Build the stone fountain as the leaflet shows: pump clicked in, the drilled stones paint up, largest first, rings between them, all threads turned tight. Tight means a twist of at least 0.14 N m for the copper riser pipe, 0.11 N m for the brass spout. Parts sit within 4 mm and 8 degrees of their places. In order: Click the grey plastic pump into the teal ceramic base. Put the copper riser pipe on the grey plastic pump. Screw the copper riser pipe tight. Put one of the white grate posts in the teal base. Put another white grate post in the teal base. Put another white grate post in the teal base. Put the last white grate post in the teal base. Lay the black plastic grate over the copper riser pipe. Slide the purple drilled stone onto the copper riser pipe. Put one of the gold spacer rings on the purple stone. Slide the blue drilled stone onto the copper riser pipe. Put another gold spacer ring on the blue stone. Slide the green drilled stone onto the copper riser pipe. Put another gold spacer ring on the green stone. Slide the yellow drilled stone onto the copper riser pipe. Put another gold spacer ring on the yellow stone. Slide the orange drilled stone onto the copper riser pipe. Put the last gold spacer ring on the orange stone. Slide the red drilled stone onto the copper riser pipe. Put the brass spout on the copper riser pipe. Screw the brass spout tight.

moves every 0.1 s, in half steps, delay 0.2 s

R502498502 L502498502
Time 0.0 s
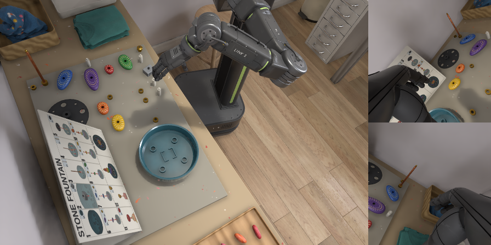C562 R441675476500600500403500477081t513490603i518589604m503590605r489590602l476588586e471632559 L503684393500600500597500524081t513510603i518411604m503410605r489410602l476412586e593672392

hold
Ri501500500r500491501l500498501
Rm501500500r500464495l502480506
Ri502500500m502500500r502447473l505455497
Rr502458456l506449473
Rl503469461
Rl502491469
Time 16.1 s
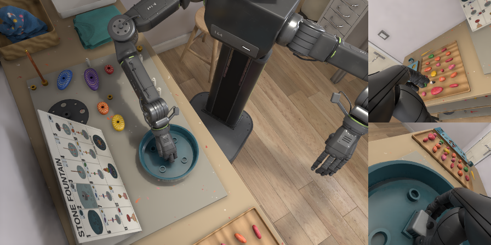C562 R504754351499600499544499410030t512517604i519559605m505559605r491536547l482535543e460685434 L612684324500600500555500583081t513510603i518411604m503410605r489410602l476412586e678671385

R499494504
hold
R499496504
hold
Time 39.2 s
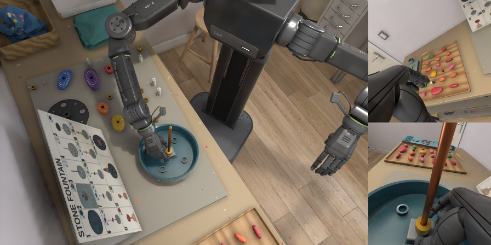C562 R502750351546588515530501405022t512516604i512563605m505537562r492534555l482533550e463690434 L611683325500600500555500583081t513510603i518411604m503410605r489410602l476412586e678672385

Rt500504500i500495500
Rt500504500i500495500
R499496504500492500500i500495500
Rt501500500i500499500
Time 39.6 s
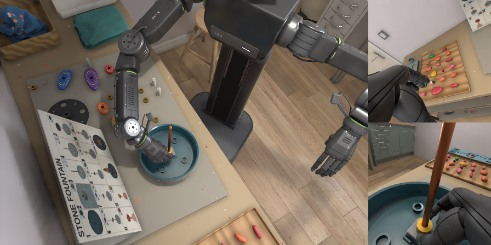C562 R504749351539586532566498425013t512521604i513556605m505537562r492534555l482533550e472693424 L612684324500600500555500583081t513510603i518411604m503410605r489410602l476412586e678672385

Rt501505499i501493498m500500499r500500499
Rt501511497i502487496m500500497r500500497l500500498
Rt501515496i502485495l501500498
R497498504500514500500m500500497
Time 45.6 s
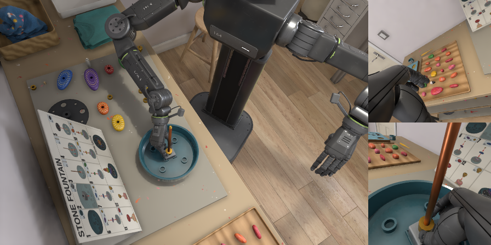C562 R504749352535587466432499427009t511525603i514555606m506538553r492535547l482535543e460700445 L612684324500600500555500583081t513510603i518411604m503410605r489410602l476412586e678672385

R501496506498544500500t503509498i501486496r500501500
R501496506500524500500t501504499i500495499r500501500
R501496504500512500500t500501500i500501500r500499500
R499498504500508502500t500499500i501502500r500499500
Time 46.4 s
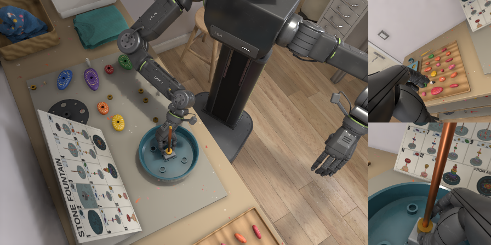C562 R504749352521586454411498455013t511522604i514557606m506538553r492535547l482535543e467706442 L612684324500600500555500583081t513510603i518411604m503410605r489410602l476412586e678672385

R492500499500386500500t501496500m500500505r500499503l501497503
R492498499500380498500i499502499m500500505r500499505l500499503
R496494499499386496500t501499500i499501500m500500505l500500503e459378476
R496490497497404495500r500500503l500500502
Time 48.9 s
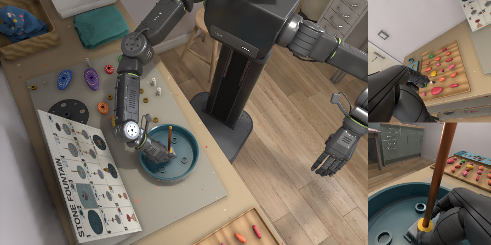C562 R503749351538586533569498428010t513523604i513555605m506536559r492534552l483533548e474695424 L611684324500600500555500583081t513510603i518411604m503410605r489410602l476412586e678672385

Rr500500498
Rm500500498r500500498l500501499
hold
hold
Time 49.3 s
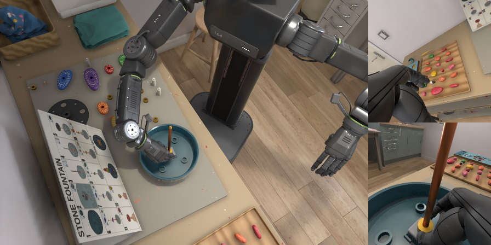C562 R503749351538586533569498428011t513523604i513555605m506536556r492534550l483533546e476698424 L612684324500600500555500583081t513510603i518411604m503410605r489410602l476412586e678672385

R497500504500524502500m500501499r499501499l500501499
R497500506500552502500
R495502509500586502500t500507498i501492498
R494500513500608500500t500508498i501492498r500501499
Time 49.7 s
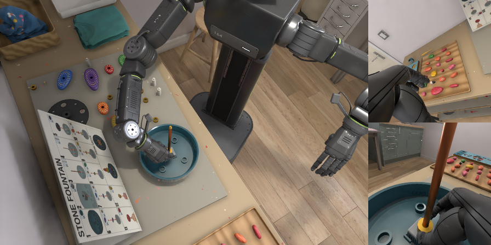C562 R503749351539587531565498424011t513523604i513555605m506537555r492534549l482534545e472699428 L612684324500600500555500583081t513510603i518411604m503410605r489410602l476412586e678672385

R496500516498614498500t500510498i501490498m500500499l500500499e436514612
R500498514497612495500t500510498i501488497r500501499e454512592
R506498515495608495500t500511497i502486496r500501499
R508498513495610495500t500512496i502485495m500500499r500501499l500501499
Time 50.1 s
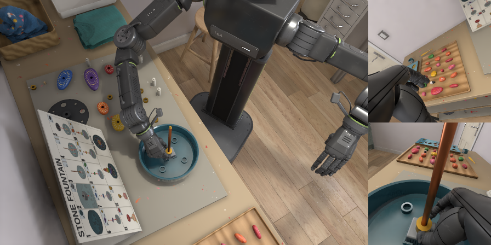C562 R503750352548588507514501401010t513524604i513555605m506537554r492535548l482534544e462702445 L612684324500600500555500583081t513510603i518411604m503410605r489410602l476412586e678672385

R508498511494618497500
R507496509494626499500t502511497
R505494509494620499500
R505494507494604501500e581570483
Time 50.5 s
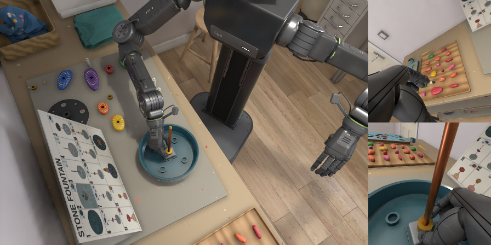C562 R503750352542587475448500414009t512525603i512556605m506537553r492536547l482535543e466712453 L611684324500600500555500583081t513510603i518411604m503410605r489410602l476412586e678672385

R503496505496572501500
R502496502498542502500t502509498i502488497
R500498502498522500500t501503499i501496499
R500498502498512500500t501500500i500501500
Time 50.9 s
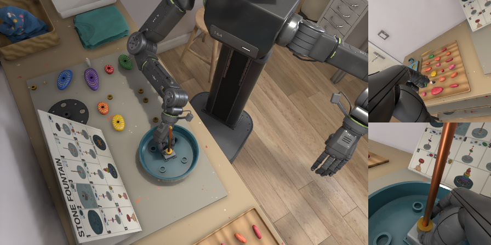C562 R504749352526587457416498446009t512524604i512555605m506537553r492536547l482535543e476721451 L612684324500600500555500583081t513510603i518411604m503410605r489410602l476412586e678671385

R500498502500508500500t501499500i500502500
R500498502500502500500t501499500i500502500
R498500502500478500500t501498500i500503500
R496500499500448500500t501495500i500506500m500500502r500499501l500499501
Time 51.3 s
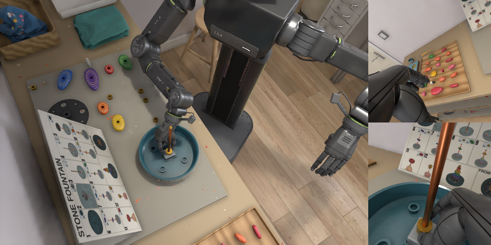C562 R504749352524586455413498451012t511522604i513557606m506537553r492536547l482535543e477722450 L611684324500600500555500583081t513510603i518411604m503410605r489410602l476412586e678671385

R494502497500412500500t501495500m500499505r500500503l500500502
R494500497500386500500i500503500m500499506r500499504l500499503e410414509
R494496497500376498500m499499506l501498505
R490494497498380498500m499500504r500498504
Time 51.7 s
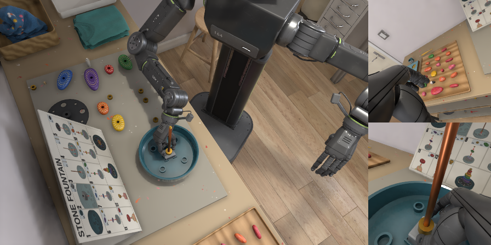C562 R504750352538587469439499421020t513517604i513563606m506536557r492536550l481535545e469715453 L611684324500600500555500583081t513510603i518411604m503410605r489410602l476412586e678671385

R489494494499392496500m500501503l500500502
R487494490496402497500r500499503l500500502
R492494489496398497500t500499501i500499500m500500501
R498490488496390497500t500502501i500497500
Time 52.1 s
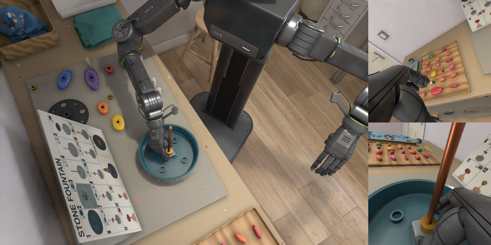C562 R504751352549587499497501400021t513517604i513563605m506537562r492534554l482533549e460701447 L611684324500600500555500583081t513510603i518411604m503410605r489410602l476412586e678672385

R503490492497390495500t500504500i500495500r500500501
R507490495497402493500t500505500i500495500
R506492499497432493500t500505500i500494500
Rt500504500i500494500
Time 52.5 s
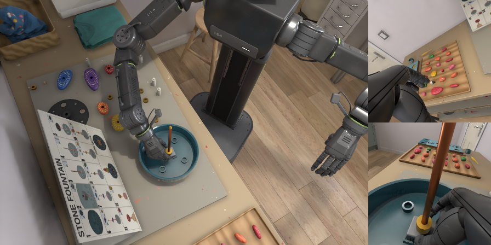C562 R503750351544587523546500411016t513519605i513559606m505536562r492534555l482533550e469699432 L611684324500600500555500583081t513510603i518411604m503410605r489410602l476412586e678672385

R501496504498484500500t500505500i500494500
Rt500502499i500497499
Rt501507498i502491497m500500499r500500499l500500499
Rt501512496i502485495m500500497r500500497l500500498
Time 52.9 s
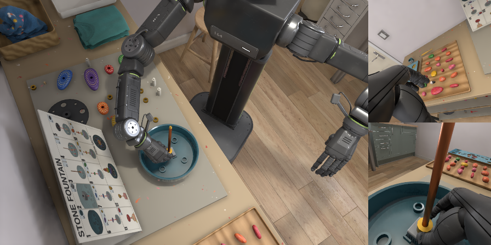C562 R503749351540586531565498424011t513523605i512556606m505536562r492534556l482533550e474698426 L611684324500600500555500583081t513510603i518411604m503410605r489410602l476412586e678672385

R499498504500504500500t501514496i503483495l501500498
R499498506500524500500m500500497r500500497l501501498
R497498508500548500500t501514496m500500497l501501498
R497498510500580502500r500500498l500500498
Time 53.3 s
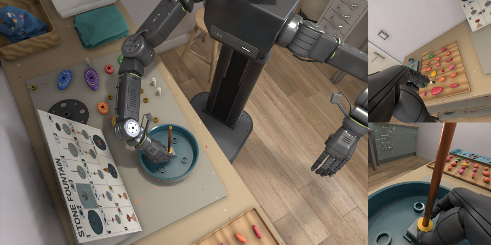C562 R503750351540586530563498422009t513524604i513554606m505536559r492534553l482533548e473699427 L612684324500600500555500583081t513510603i518411604m503410605r489410602l476412586e678672385

R496498512500602502500m500500497r500500498l500500498e427500603
R498498514498608500500e432484593
R500498514497602495500t502514496m500500498r500500498l500500498e451486576
R504498515495598495500e477514563
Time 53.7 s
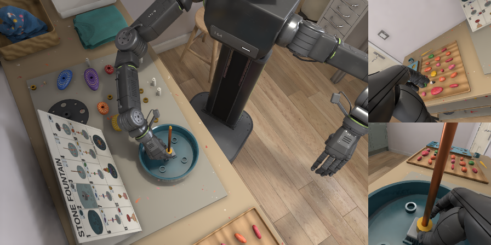C562 R503750351546588513526501404009t513524604i514554606m505536556r492534550l482534545e462699442 L612684324500600500555500583081t513510603i518411604m503410605r489410602l476412586e678672385

R508498515495600495500m500501498r500501498l500501498e507552553
R508498513494610497500e535582541
R507496511494620499500
R505494509494614499500t503511497r499501499
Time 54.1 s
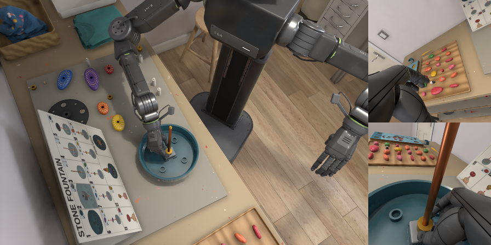C562 R503750352547587487473500404008t512525604i514556606m505537554r492534548l482534543e461704451 L611684324500600500555500583081t513510603i518411604m503410605r489410602l476412586e678671385

R503494507494598499500
R501496504496568499500
R502496502496542499500t503509498i501487496r500501500
R502496502498522500500t501504499i500496499r501500500
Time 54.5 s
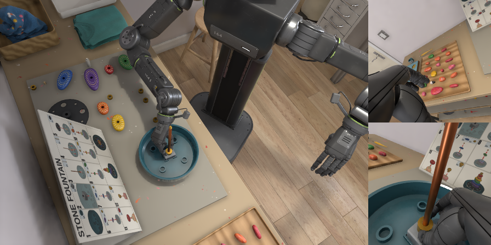C562 R504750352532587462425499434009t512525604i514555606m505537553r491535547l482535543e471717451 L612684324500600500555500583081t513510603i518411604m503410605r489410602l476412586e678672385

R500496502498512500500t500501500i500501500
R500498502500508502500t500500499i500502500r500499500
R499498504500502502500t501499500i501503500
R498500502500480500500t501499500e479484505
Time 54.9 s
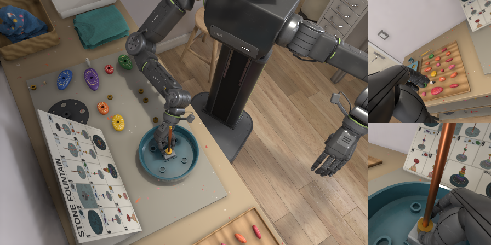C562 R504749352526586457416498446012t511523604i513557606m505537553r492535547l482535543e473719450 L611684324500600500555500583081t513510603i518411604m503410605r489410602l476412586e678672385

R496500499500450500500t501495500i500506500m500500501r500500501l500500501
R494502499502416500500t501494500m500499505r500500503l501498502
R494500497502390500500i499503499m500499506r500499503l500498504e422412507
R494496497500382498500m500499506r500499505l500499503
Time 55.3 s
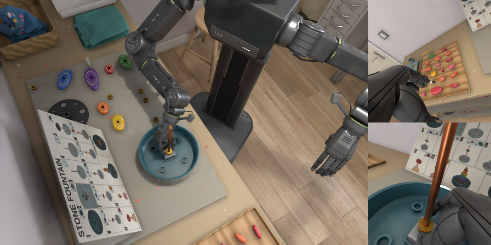C562 R504750352531587461425498434017t512520604i514561606m505537554r492534548l482535543e468715451 L612684324500600500555500583081t513510603i518411604m503410605r489410602l476412586e678672385

R490494497499386496500m500500504
R489492494497400495500i499499500m500500503r500500503l500500501
R487492490496410497500r500500502l500500501
R492494489496408497500l500500501
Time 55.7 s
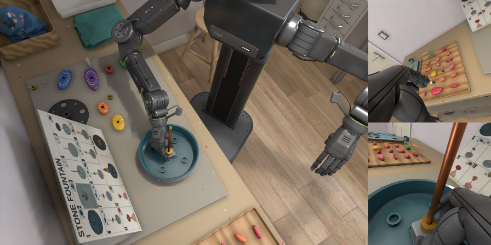C562 R504750353548587490478500402021t513517604i513564605m505536561r492533553l482533547e459699448 L611684324500600500555500583081t513510603i518411604m503410605r489410602l476412586e678672385

R497494490496398497500t500502500i500498500r500500502l501500503
R503490492497398495500t500504500i500495500
R507490495497406493500
R506492499497436495500t500504500i500496500
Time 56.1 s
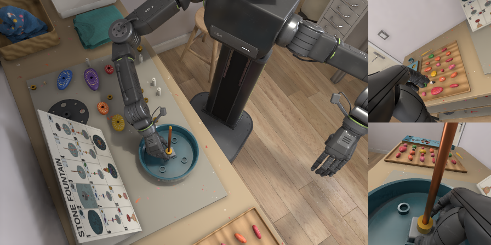C562 R503750352547587515529501404019t513517604i512561605m505536562r492533555l482533549e464698437 L611684324500600500555500583081t513510603i518411604m503410605r489410602l476412586e678672385

R506494503498464498500t500503500i500495500
R501496504t500503500
Rt500503500i500495500
Rt500504500i500501500
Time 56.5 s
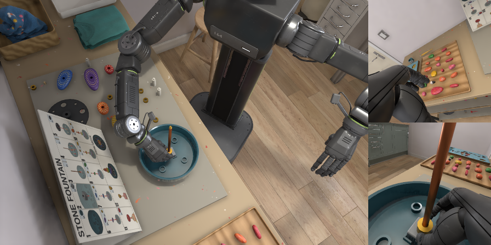C562 R503749351541586529560498420012t513522604i513556605m505536562r492533556l483533550e471697428 L612684324500600500555500583081t513510603i518411604m503410605r489410602l476412586e678672385

Rt500501500
R500500502500504500500t500504499i501492498r500500499
R499498504498524500500t501509497i502485496m500500498r500500498l500500498
R497500506500550500500t501514496i503482495m500500497r500500497
